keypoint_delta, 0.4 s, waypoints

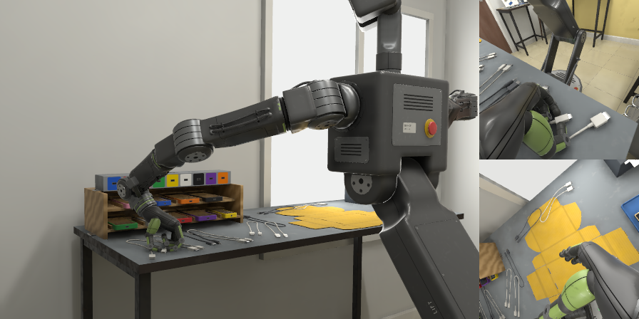R 461 33 1801, -72 42 -55, -5 77 64, 96, tips 15 -12 123, 21 106 124, 4 106 125, -13 107 122, -28 104 102. L -195 307 1207, 3 89 -46, -100 0 -7, 5, tips 18 -31 107, 18 -58 108, 6 -43 74, -10 -40 66, -22 -39 59. Base. Camera 303, 0 5 100, 100 -1 0

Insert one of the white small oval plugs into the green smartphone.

R500500500 L501502500504501499495501499t499502500i500507500m500500500r500500500l500500500 B500500500
